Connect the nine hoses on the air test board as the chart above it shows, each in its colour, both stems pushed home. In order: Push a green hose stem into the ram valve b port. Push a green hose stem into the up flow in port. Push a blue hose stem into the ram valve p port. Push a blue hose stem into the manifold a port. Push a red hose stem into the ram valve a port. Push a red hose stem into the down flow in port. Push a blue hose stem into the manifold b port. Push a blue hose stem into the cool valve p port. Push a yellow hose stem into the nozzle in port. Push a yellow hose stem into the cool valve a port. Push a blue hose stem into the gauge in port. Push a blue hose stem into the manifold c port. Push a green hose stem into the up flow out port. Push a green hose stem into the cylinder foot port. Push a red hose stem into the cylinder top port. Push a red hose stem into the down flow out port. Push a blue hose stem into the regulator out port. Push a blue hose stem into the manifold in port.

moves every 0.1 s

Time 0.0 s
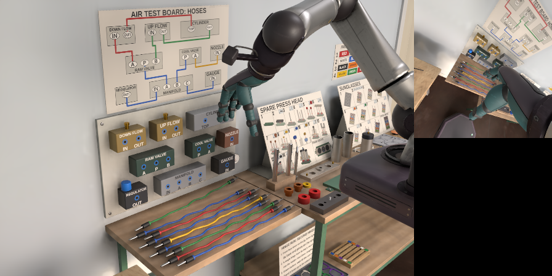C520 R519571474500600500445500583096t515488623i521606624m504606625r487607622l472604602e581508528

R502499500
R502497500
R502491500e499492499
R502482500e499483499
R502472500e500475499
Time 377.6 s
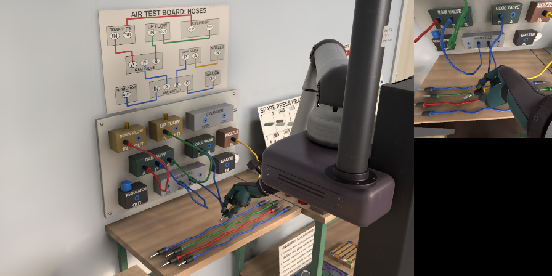C520 R518665539444579475463503593000t510536624i526555625m506545563r490543556l478542551e588548557

R523457508498526499500
R520458512498526499500
R517459515498526500500
R515461518498527500500
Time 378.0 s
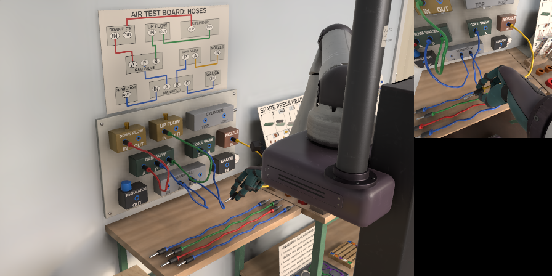C520 R525650544439579492493505600000t510536624i526555625m506545563r490543556l478542551e592537555

R513463520497527500500
R511465521497527500500e503468491
R509467522498526500500
R507469522498526500500
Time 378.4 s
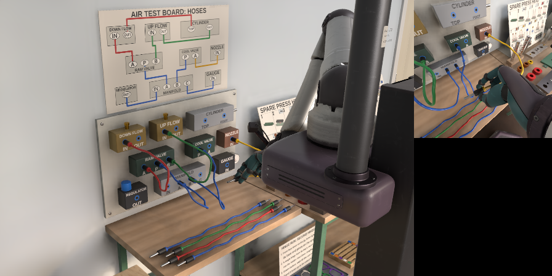C520 R528640552439579507522508597000t510536624i526555625m506545563r490543556l478542551e594527552

R505472523498526501500
R503475524498526501500
R501479525498527501500
R499482526498527501500
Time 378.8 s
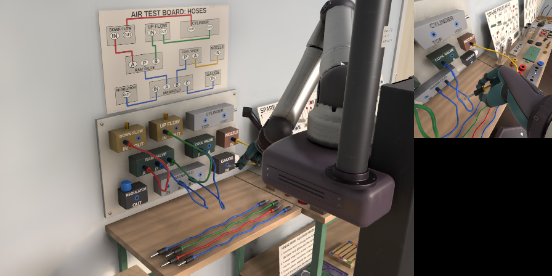C520 R529632560442578522548511587000t510537624i526555625m506545563r490543556l478542551e591520550

R496486529498527501500
R493490533498526501500
R488497541498522501500e483502503
R482503548499518501500e483509506
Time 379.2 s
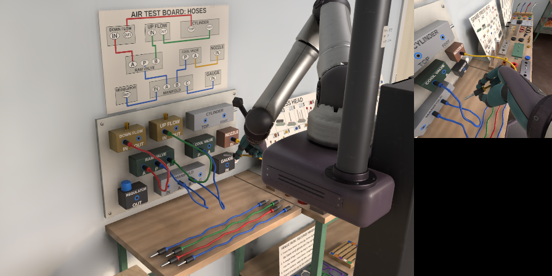C520 R527630571449578535569513572000t510537624i526555625m506545563r490543556l478542551e585517550

R476511553e482517509
R472514554500507500500e480520510
R472514548500503500500
R475511539
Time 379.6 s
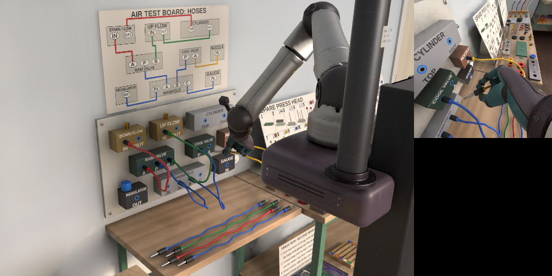C520 R519633586451578538574514566000t510537624i526555625m506545563r490543556l478542551e580522552

R481506527
R488503517
hold
R497500504
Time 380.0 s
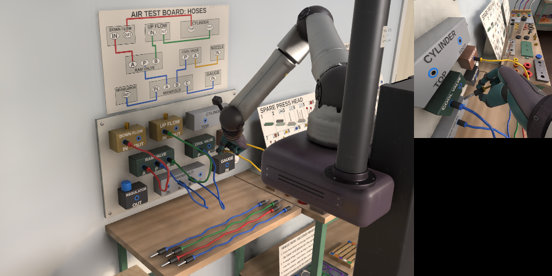C520 R514635593451578538574514566000t510537624i526555625m506545563r490543556l478542551e576525554

R499499501
hold
hold
hold
hold
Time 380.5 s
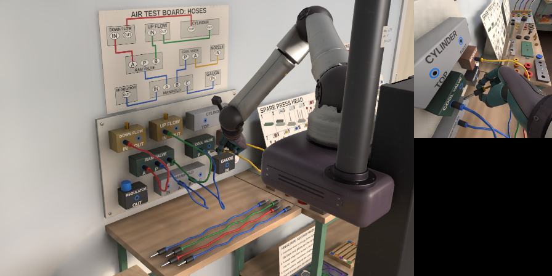C520 R514635594451578539574514566000t510537624i526555625m506545563r490543556l478542551e576525554

hold
hold
hold
hold
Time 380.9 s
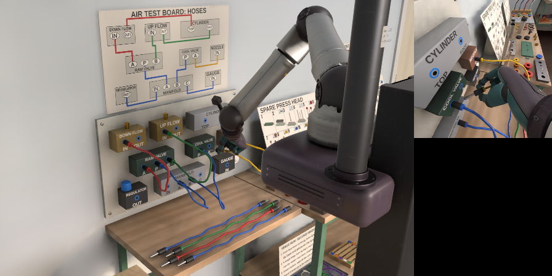C520 R514635594451578539574514566000t510537624i526555625m506545563r490543556l478542551e576525554

hold
hold
Rt509519493
hold
hold
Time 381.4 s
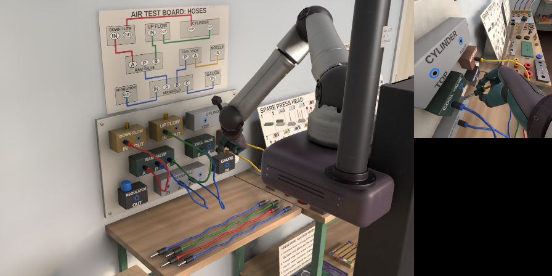C520 R514635594451578539574514566000t510537623i526555625m506545563r490543556l478542551e576525554

hold
hold
hold
hold
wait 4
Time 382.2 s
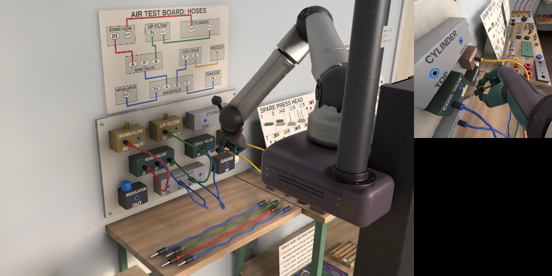C520 R514635594451578539574514566000t510537623i526555625m506545563r490543556l478542551e576525554

hold
hold
hold
hold
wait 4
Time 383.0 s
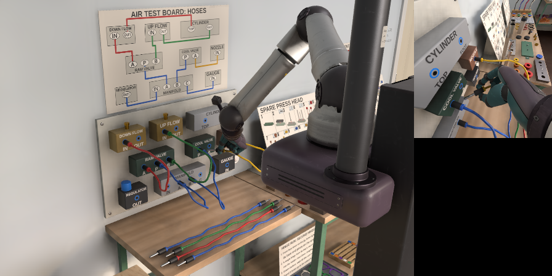C520 R514635594451578539574514566000t510537623i526555625m506545563r490543556l478542551e576525554

hold
hold
hold
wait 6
R500499499500503500500t510518493i494482491
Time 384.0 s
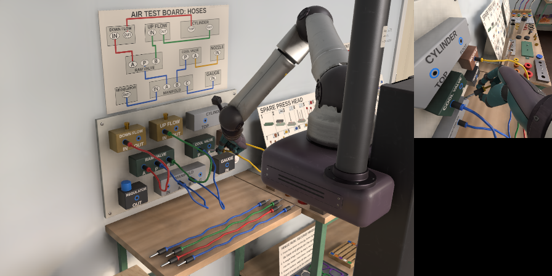C520 R514635594451578539574514566000t510537623i526555625m506545563r490543556l478542551e576525554

R500499499500508500500
R499499499500514500500
R498500498501520500500
R498500498501523501500
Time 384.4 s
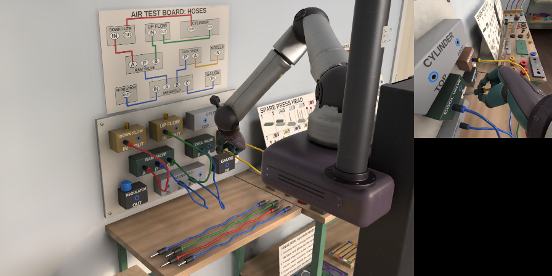C520 R514635594456578544581514557000t511535624i522556626m506545563r490543556l478542551e573527554

R497500497501525501500t507520493
R498500498501526501500e479517503
R497500498501526500500
R498500498500526500500
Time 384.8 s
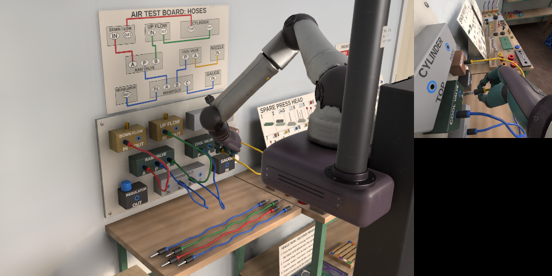C520 R513635594468577555593514533000t511535624i522556626m506545563r490543556l478542551e566531555

R497500499500525500500
R498500498500521500500t506520493
R499500499501517500500
R499500499501511500500
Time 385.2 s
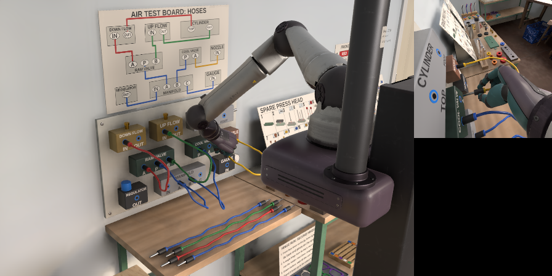C520 R513635594482577561598514510000t510535624i522556626m506545563r490543556l478542551e560536555

R500499499
hold
Rt505519493i497482492
hold
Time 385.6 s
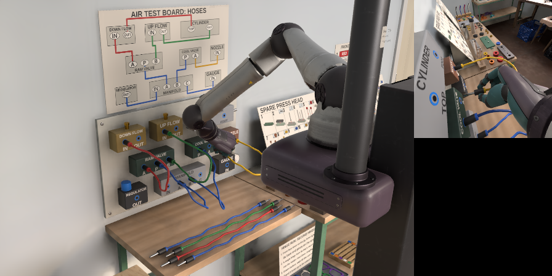C520 R513635594486577562599514505000t509535624i520556625m506545563r490543556l478542551e559537555

hold
Ri504479491
hold
Rt505520493
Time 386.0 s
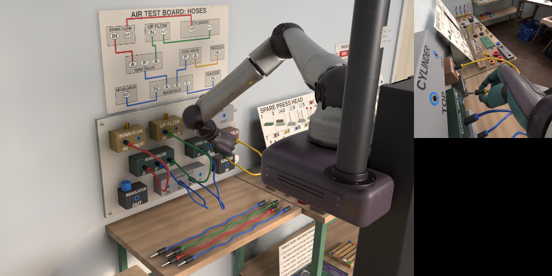C520 R513635594486577562599514505001t509535624i518557625m506545562r490543556l478542551e559537555

hold
hold
hold
hold
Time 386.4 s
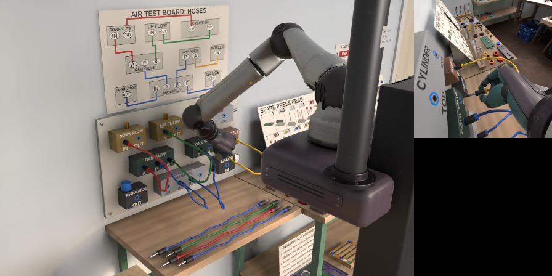C520 R513635594486577562599514505000t506535623i518556625m506545562r490543556l478542551e559537555

hold
hold
Rt506519494
hold
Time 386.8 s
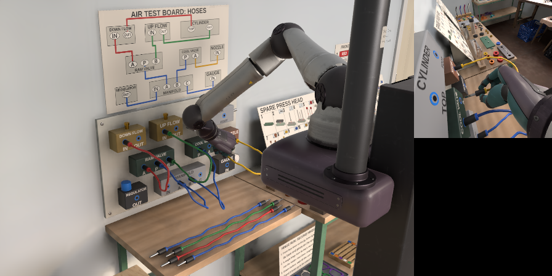C520 R513635594486577562599514505000t506535623i518556625m506545562r490543556l478542551e559537555

hold
hold
hold
hold
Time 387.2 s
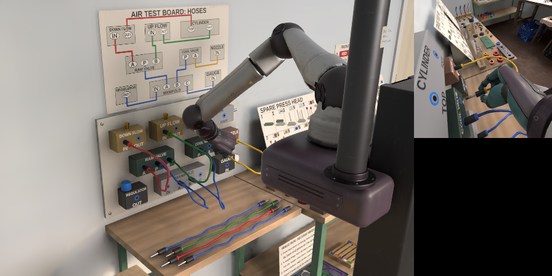C520 R513635594486577562599514505000t504535623i519554625m506545562r490543556l478542551e559537555

hold
hold
hold
hold
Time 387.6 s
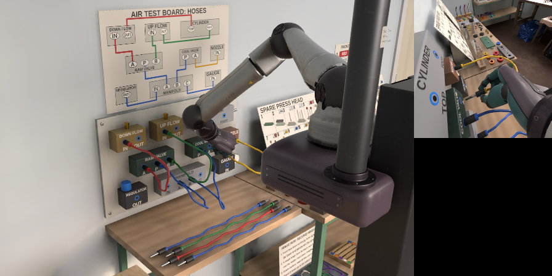C520 R513635594486577562599514505000t504535623i519554625m506545562r490543556l478542551e559537555

hold
hold
hold
hold
